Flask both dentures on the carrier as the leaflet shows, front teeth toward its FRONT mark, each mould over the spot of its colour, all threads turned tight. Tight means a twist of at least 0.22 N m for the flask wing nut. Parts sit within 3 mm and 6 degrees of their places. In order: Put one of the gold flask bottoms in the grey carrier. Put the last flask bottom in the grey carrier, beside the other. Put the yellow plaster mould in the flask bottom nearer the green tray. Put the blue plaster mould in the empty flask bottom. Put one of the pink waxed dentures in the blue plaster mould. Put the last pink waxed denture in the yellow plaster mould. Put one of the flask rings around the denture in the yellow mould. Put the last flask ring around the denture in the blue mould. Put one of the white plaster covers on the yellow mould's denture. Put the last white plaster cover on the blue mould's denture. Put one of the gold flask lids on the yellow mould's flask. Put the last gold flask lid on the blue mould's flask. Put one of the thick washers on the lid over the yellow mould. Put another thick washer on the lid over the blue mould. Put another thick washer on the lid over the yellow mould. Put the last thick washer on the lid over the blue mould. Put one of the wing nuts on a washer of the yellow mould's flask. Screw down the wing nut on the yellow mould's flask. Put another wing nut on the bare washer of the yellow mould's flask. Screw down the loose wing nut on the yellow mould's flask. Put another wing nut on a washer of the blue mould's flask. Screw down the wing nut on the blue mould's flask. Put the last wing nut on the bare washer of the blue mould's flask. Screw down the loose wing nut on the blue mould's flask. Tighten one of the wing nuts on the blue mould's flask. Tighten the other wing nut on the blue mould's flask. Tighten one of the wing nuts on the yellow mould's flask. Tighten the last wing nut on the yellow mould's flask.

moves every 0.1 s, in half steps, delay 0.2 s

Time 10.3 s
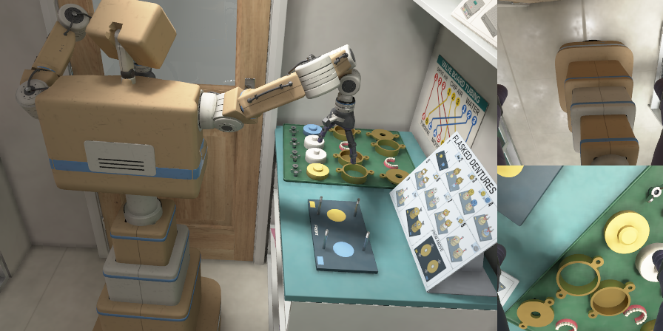C535 R581678539500600500441500580126t500426646i500574647e549597496 L409687620500600500600500494126t500575646i500426647e364599590

R497528497e499538506 L497530497e503540503
R496516499e499528506 L497516497e502530500
hold
hold
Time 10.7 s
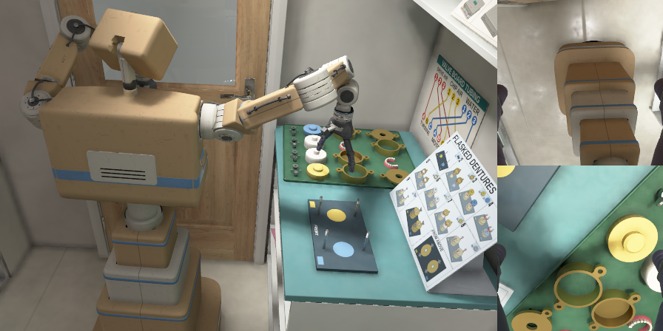C535 R581685539500600500440500580126t500426646i500574647e548606496 L409694620500600500600500494126t500575646i500426647e364608591

hold
R499500498
L499500498
L496496491
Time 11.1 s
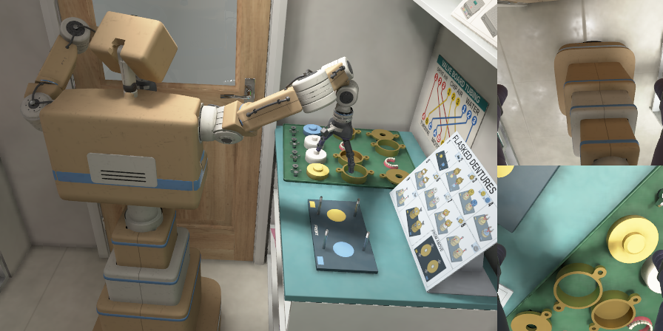C535 R581686539500600500441500580126t500426646i500574647e548607496 L409694620500600500600500494126t500575646i500426647e364610591

L489490468
L481480444
L472472421
L468468407
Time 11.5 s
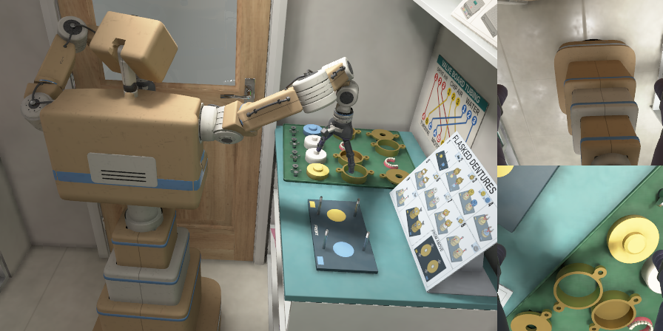C535 R581686539500600500441500580126t500426646i500574647e548607496 L408692614500600500600500494126t500575646i500426647e359608590

L466466399
L467464395
L467464395
L466466397
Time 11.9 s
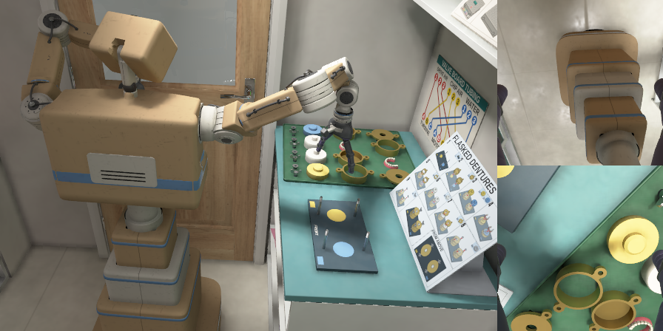C535 R581686539500600500441500580126t500426646i500574647e548607496 L402687596500600501600500494126t500575646i500426647e351604588

L468466399e468472469
L470468406
L474474423
L481482446
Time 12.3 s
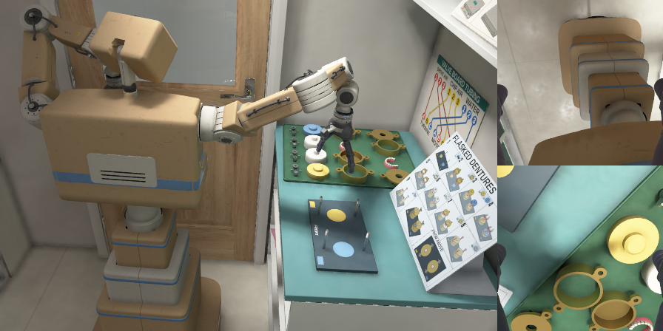C535 R581686539500600500441500580126t500426646i500574647e548607497 L396680576500600502600500494126t500575646i500426647e342598582

L490490473
L497496489
hold
hold
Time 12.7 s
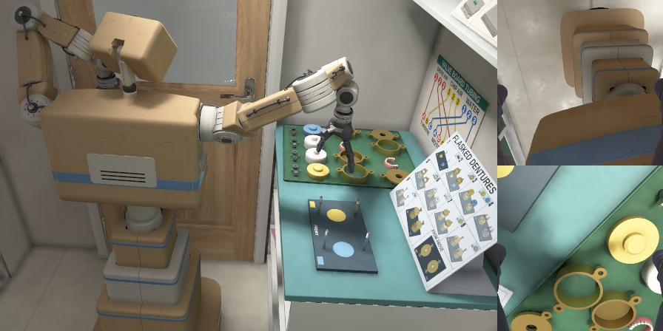C535 R581686539500600500441500580126t500426646i500574647e548607497 L393677567500600501600500494126t500575646i500426647e339596578

hold
hold
L495498497
L495496497
hold
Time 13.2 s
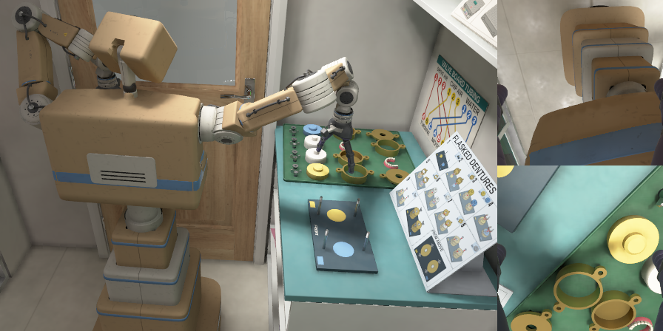C535 R581686539500600500441500580126t500426646i500574647e548607497 L393677566500600500600500494126t500575646i500426647e339596578

hold
hold
B501500500
B507498500
B517495500
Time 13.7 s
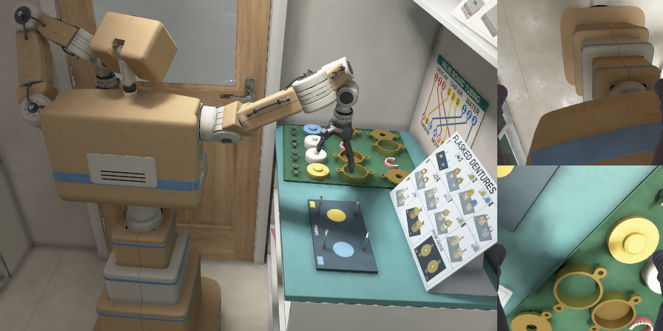C535 R581686539500600500441500580126t500426646i500574647e548607497 L393677566500600500600500494126t500575646i500426647e338596578

B527493499
B535491499
B541489499
B546487499
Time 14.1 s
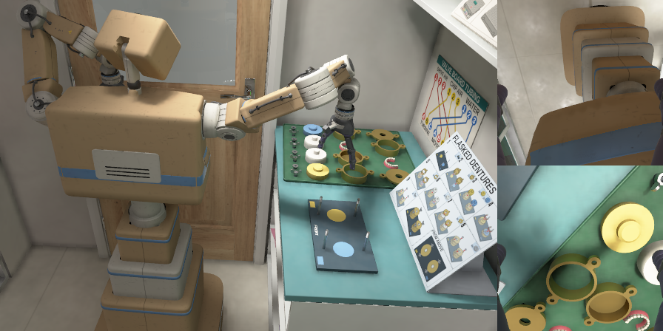C535 R584686546500600500441500581126t500426646i500574647e550607503 L396677574500600500600500494126t500575646i500426647e341596584

B547487499
B545488499
B542489499
B536490499
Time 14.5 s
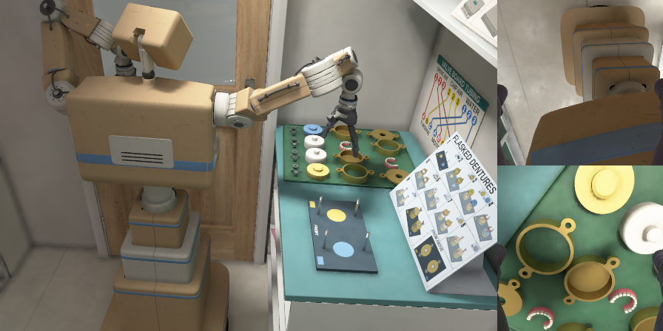C535 R590686565500600500441500581126t500426646i500574647e556607521 L402677593500600500600500494126t500575646i500426647e347596603

B527492500
B516495500
hold
hold
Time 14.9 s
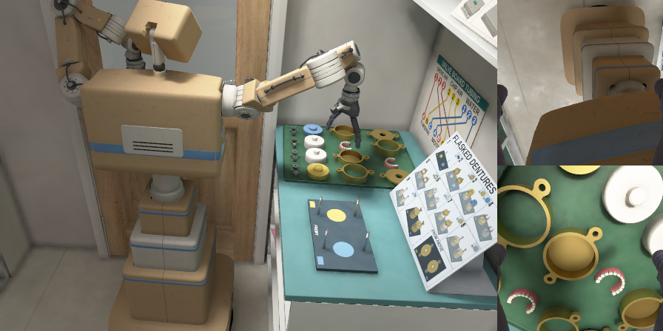C535 R595686579500600500441500581126t500426646i500574647e562607536 L407677607500600500600500493126t500575646i500426647e353595619

hold
hold
hold
hold
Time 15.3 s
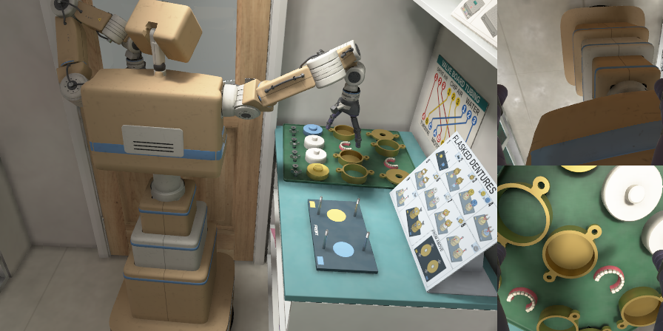C535 R595686578500600500441500581126t500426646i500574647e562607536 L407677606500600500600500493126t500575646i500426647e353596619

hold
R505496522500496500500t500502500i500498500e503488530
R514496551500492500500t500512500i500488500e505474563
R523498580500490500500e511476589
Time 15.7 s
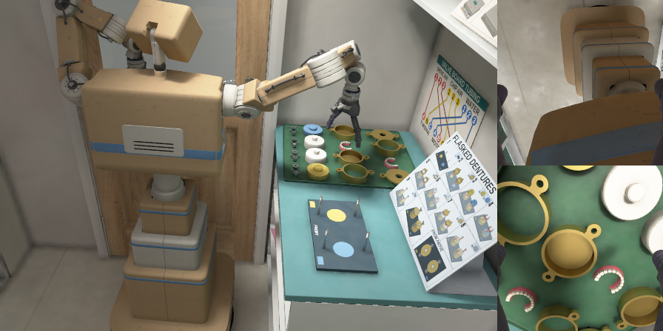C535 R596686580500600500440500580126t500426646i500573647e562606538 L407677607500600500600500493126t500575646i500426647e353596619

R530496594500488498500t500508500i500495500e514492598
R534496601500486498500t500506501i500490502e514502609
R532496603502486499500t500499500i500498500
R531496605502484499500t500500499i500498499
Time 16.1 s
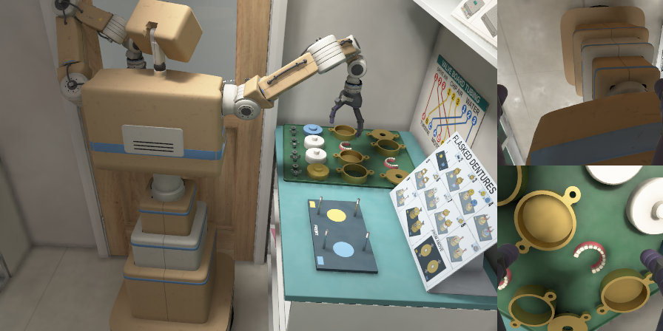C535 R601686596500600499435501576109t500437646i500563647e564603553 L407677607500600500600500493126t500575646i500426647e353596619

R533496605502484499500t500499500i500499500
R533498605502486499500t500515502i500478501
R531508598502486499500t500501500i500500499
R523538574502488499500i500505499
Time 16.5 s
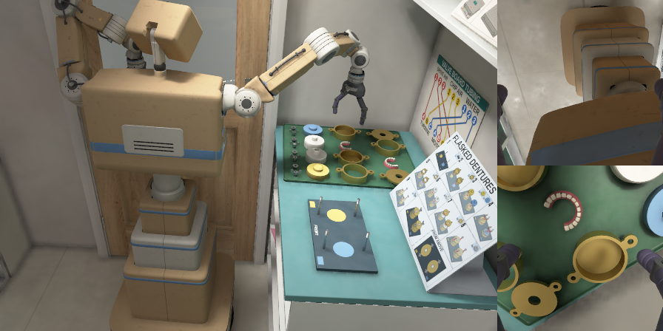C535 R608686618500600499427501568104t500438647i500559647e564606579 L407677607500600500600500493126t500575646i500426647e353595619

R514566545502492499500
R506570516
R501558504
R496530499
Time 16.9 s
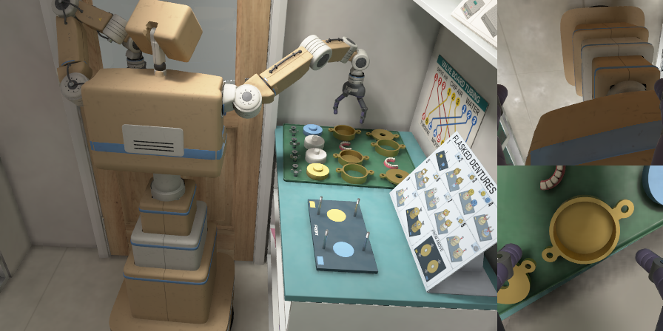C535 R612696632499600498422501563103t500439646i500559647e562617597 L407677607500600500600500493126t500575646i500426647e353595619

hold
hold
hold
hold
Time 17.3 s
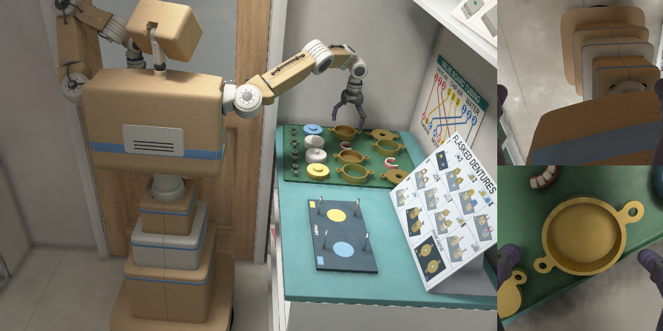C535 R612702633500600499422500563104t500439646i500560647e565621596 L407677607500600500600500493126t500575646i500426647e353595619

R499496498
R496506499
R494524500
R494536500
R494538500
R494532499
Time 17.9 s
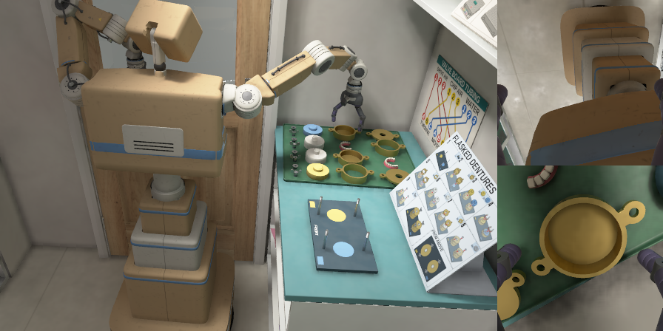C535 R612706633500600499422500563104t500439646i500560647e566623596 L407677607500600500600500493126t500575646i500426647e353596619

R497524497
R499512498
hold
hold
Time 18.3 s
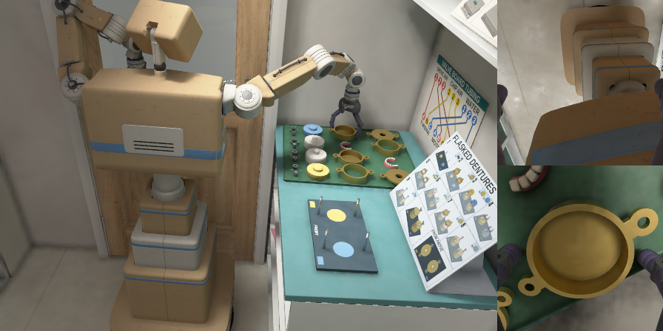C535 R612712633500600499422500563104t500439646i500560647e567626596 L407677607500600500600500493126t500575646i500426647e353596619

Rt500506500i500495500
R497496497502500500500i500489500
hold
Ri500496500
Ri500502500
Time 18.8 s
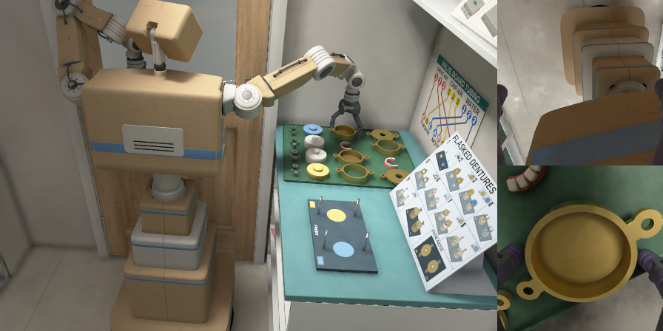C535 R612713633500600500422500563096t500443646i500556647e567626596 L407677607500600500600500493126t500575646i500426647e353596619

Rt500501500
Rt500503500
Rt500505500
Rt500506500i500491500
Rt500518500i500472499
Rt500529497i500456493
Rt500532496i500453491
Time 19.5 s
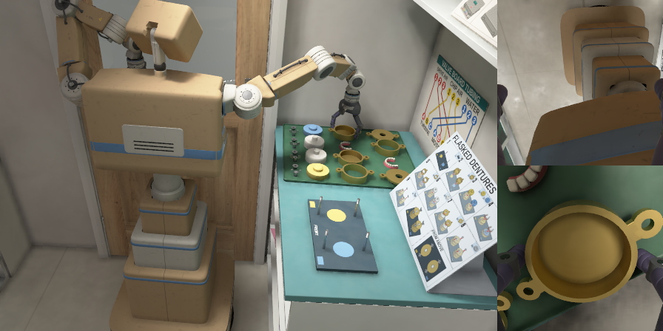C535 R612713633500600500422500563086t500449646i500551647e567626596 L407677607500600500600500493126t500575646i500426647e353596619

Rt500533495i500453490
R497488497t500532496i500455491
R497478497t500528497i500459493
R496468499t500524498i500465495
R496464499t500520499i500470497
R497460497t500517499i500475498
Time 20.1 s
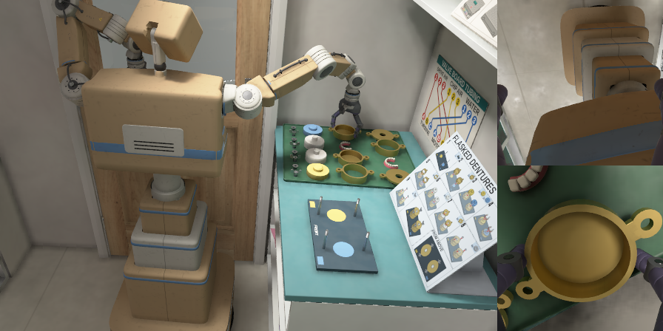C535 R612712633500600500422500563085t500449646i500551647e567625596 L407677607500600500600500493126t500575646i500426647e353596619

R497460497t500515499i500478498
R497472497t500514500i500480499
hold
Ri500479499
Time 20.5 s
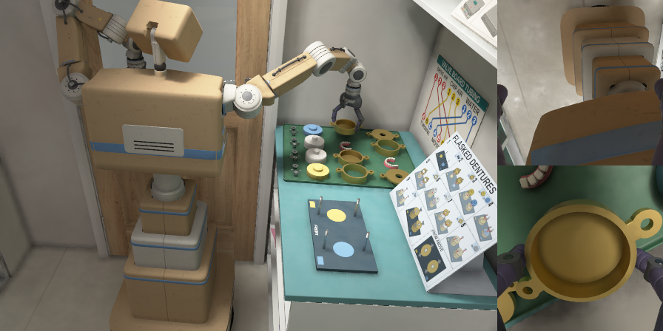C535 R612705633500600500422500563086t500449646i500551647e565622596 L407677607500600500600500493126t500575646i500426647e353596619

Rt500516499i500477498
R497490495t500517499i500475498
R497476479t500518499
R497460456
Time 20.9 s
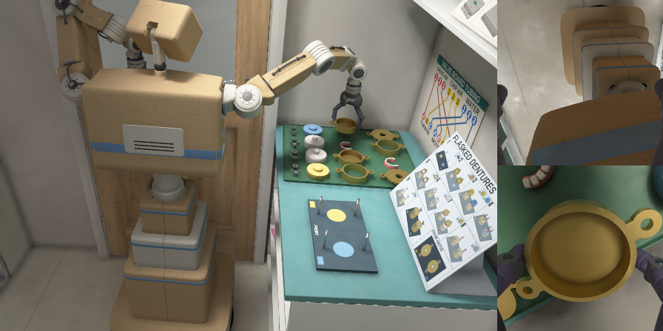C535 R612704633500600500422500563086t500449646i500551647e565621596 L407677607500600500600500493126t500575646i500426647e353596619

R496444433
R498438419498498500500t500517499
R497442406
R497452396
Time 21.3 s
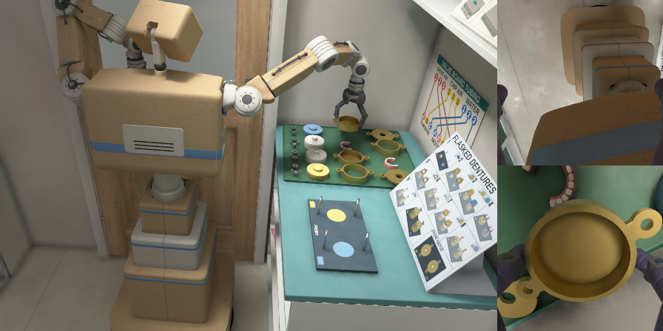C535 R612695621500600501422500562086t500449646i500551647e566613585 L407677607500600500600500493126t500575646i500426647e353596619

R496468392
R497482388
R498490386
R498494386
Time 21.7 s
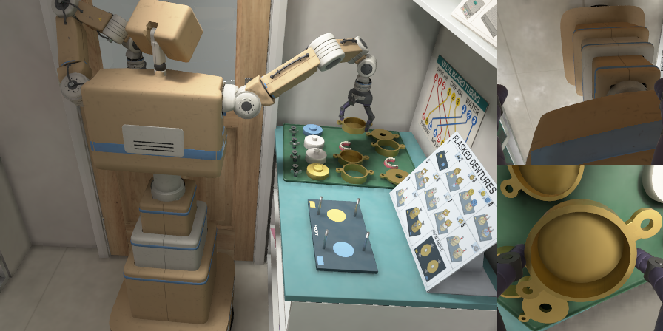C535 R612688600500600501422500562086t500449646i500551647e567607566 L407677607500600500600500493126t500575646i500426647e353596619

R497494388498498500500
R497494388
R498494386
R497494388
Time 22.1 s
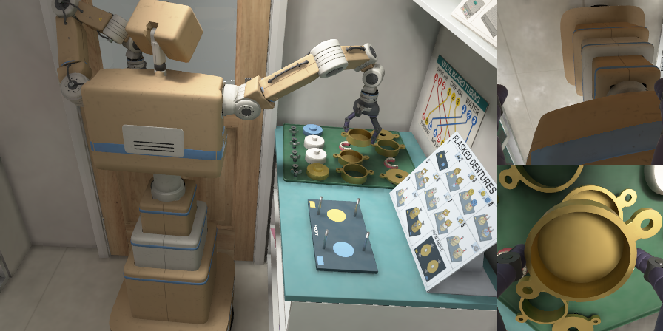C535 R612689580500600500421500561086t500449646i500551647e565606552 L407677607500600500600500493126t500575646i500426647e352596619

R497494388
R497494390
R498494392
R498494392
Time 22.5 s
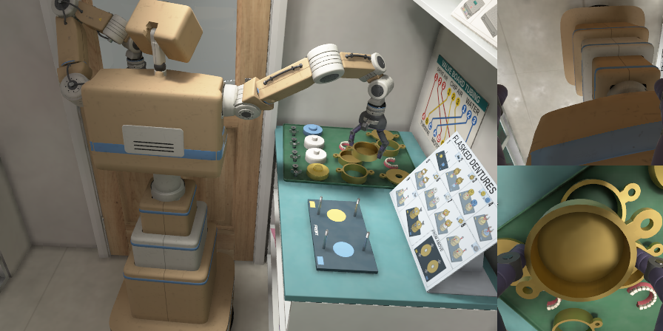C535 R612689556500600500421500561086t500449646i500551647e561605538 L407677607500600500600500493126t500575646i500426647e352596619

R499494388
R499494390500498500500
R499494390
R497494388
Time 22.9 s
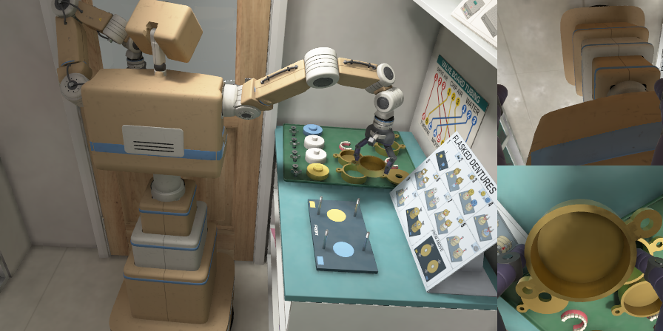C535 R613689534500600500421500561086t500449646i500551647e557605531 L407677607500600500600500493126t500575646i500426647e352596619

R499494390
R499494390
R498494394
R498494401
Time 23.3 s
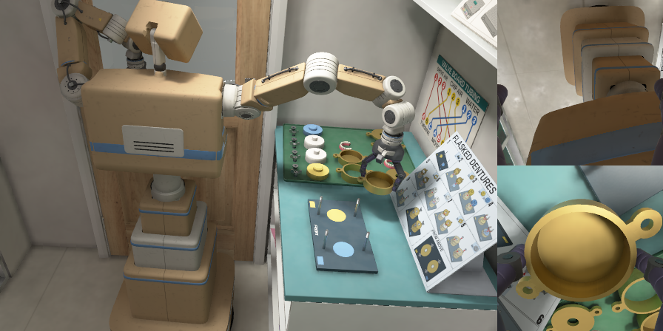C535 R613688511500600501420499561086t500449646i500551647e556607527 L407677607500600500600500493126t500575646i500426647e352596619

R500494419
R498496442
R498494467
hold
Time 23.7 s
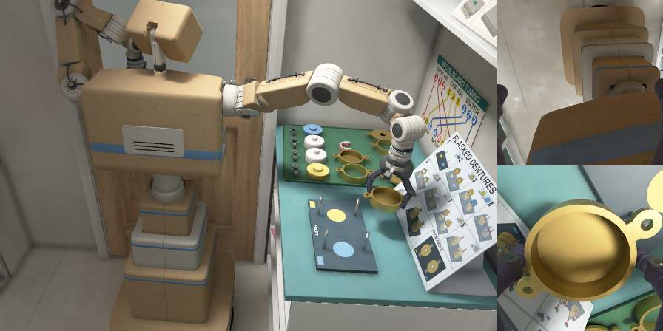C535 R613688492500600501420499561086t500449646i500551647e560614525 L407677607500600500600500493126t500575646i500426647e352596619

hold
R498496501498498500500
hold
hold
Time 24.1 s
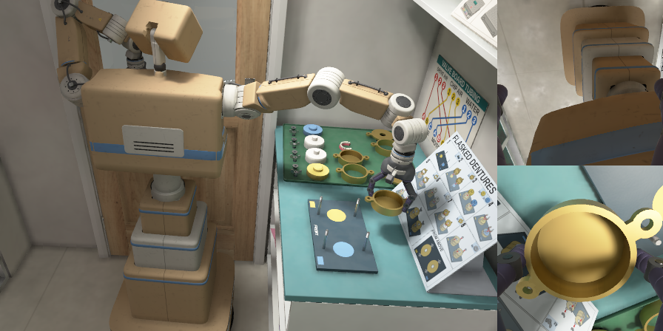C535 R613688489500600500420500561086t500449646i500551647e562617525 L407677607500600500600500493126t500575646i500426647e352596619

hold
hold
R498494501
hold
R498494501
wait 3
B502505500
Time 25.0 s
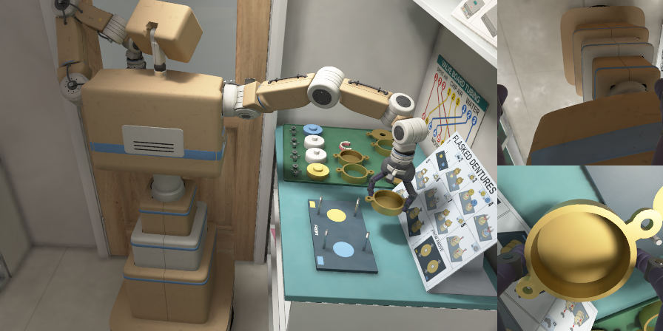C535 R613688489500600500420500560086t500449646i500551647e562616525 L407677607500600500600500493126t500575646i500426647e352596619

B504511500
B504511500
hold
R500498500
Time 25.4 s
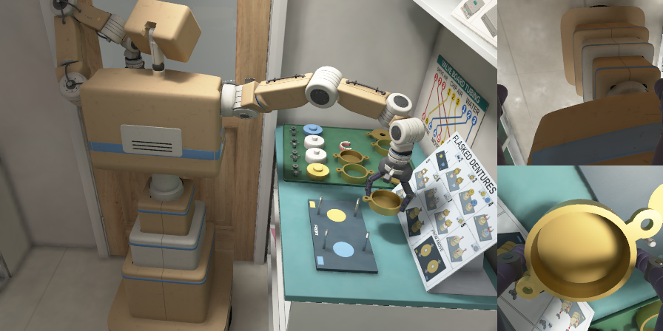C535 R610688491500600500420500560086t500449646i500551647e558616526 L404677608500600500600500493126t500575646i500426647e349596620

B500501500
B501503500
B501504500
B501504500
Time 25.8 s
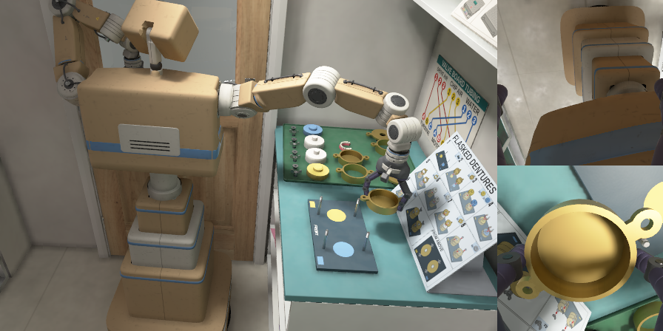C535 R610689491500600500420500560086t500449646i500551647e558617527 L404677608499600500600501493126t500575646i500426647e349596621

B502505500
B502506500
B502506500
B503507499
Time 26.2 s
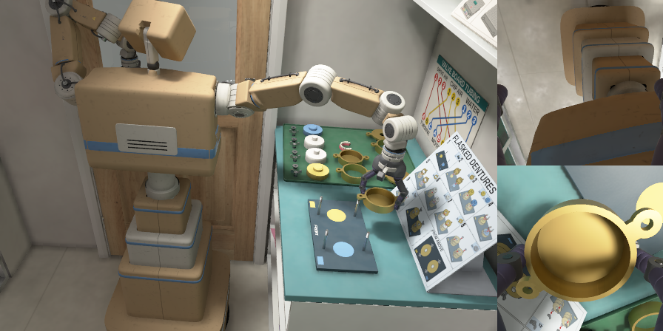C535 R608688492500600500420500560086t500449646i500551647e556616527 L402677609500600500600500493126t500575646i500426647e347596621

B503508499
B503509500
B503509500
B503510500
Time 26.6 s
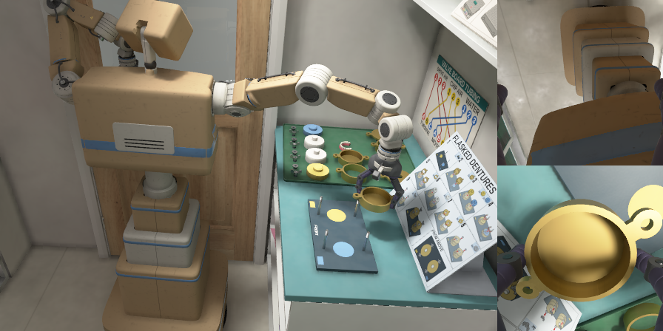C535 R604688493500600500420500560086t500449646i500551647e553616528 L399677610500600500600500493126t500575646i500426647e344596623

B503510500
B503510500
B503510500
B504511500
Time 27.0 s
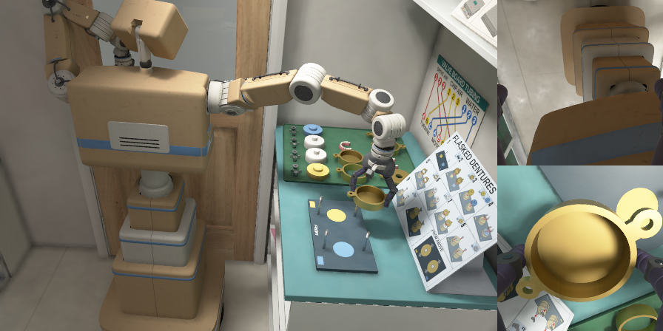C535 R600688495500600500420500560086t500449646i500551647e549616530 L395677612500600500600500493126t500575646i500426647e340596624

B504511500
B503510500
B503510500
B504510499
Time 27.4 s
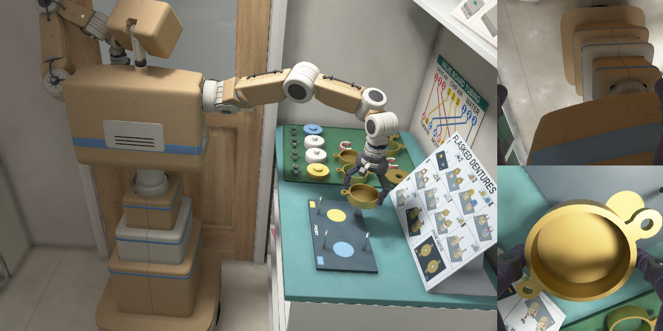C535 R596688497500600500420500560086t500449646i500551647e544616532 L390677614500600500600500493126t500575646i500426647e335596626

B504510499
B503510500
B503510500
B503509500
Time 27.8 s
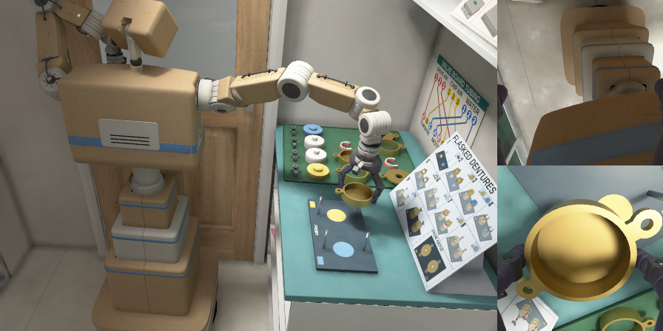C535 R592688498500600500420500560086t500449646i500551647e541616533 L386677616500600500600500493126t500575646i500426647e332596628

B503508500
B502507500
B502507500
B502506500
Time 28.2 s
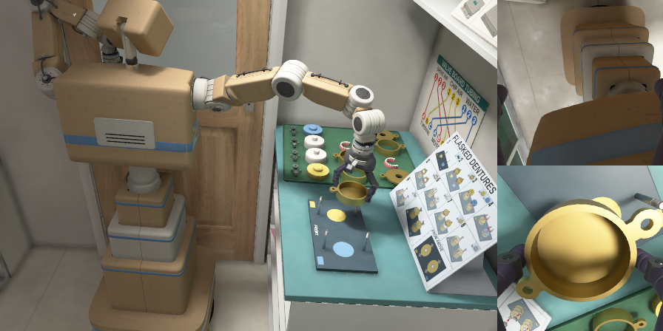C535 R588688499500600500420500560086t500449646i500551647e536616535 L382677617500600500600500493126t500575646i500426647e328596630

B502505500
B502505500
B501504500
B501503500
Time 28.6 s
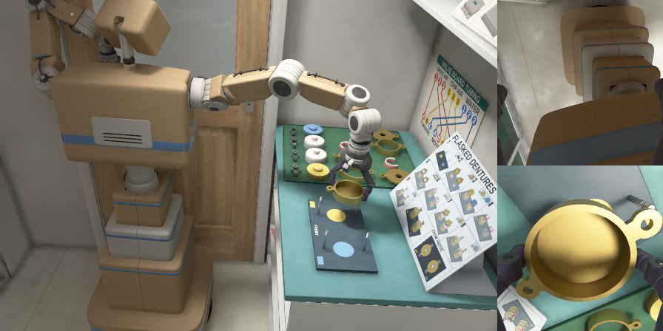C535 R586688500500600500420500560086t500449646i500551647e534616536 L380677618500600500600500493126t500575646i500426647e325596631

hold
hold
hold
hold
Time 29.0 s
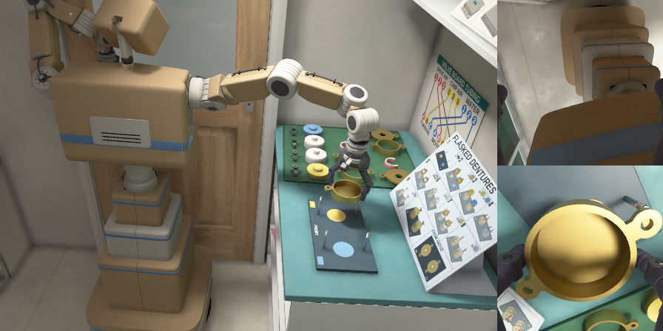C535 R585688501500600500420500560086t500449646i500551647e533616536 L379677618500600500600500493126t500575646i500426647e325596631

hold
hold
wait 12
R484494506
R472494512
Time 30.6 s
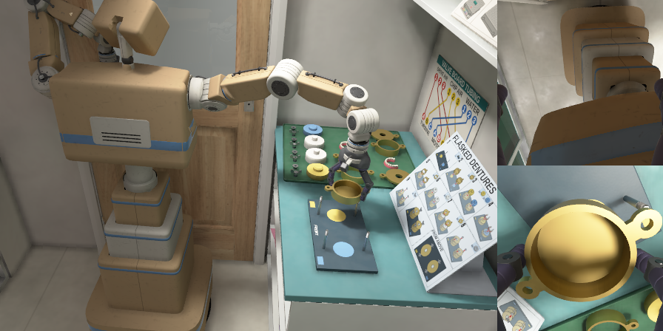C535 R585688501500600500420500560086t500449646i500551647e533616536 L379677618500600500600500493126t500575646i500426647e325596631

R477494509
hold
R498496501
hold
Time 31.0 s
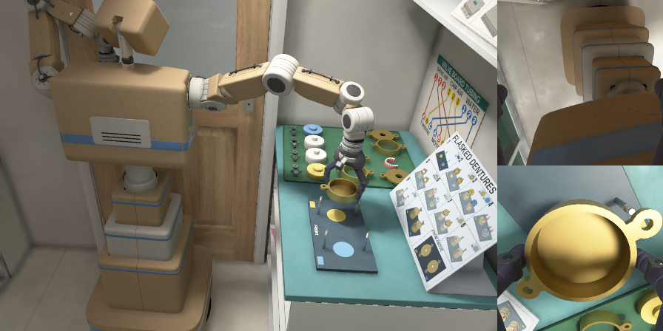C535 R582688502500600500420500560086t500449646i500551647e530612534 L379677618500600500600500493126t500575646i500426647e325596631

R496496499
R496510499
R496528501
R498536501
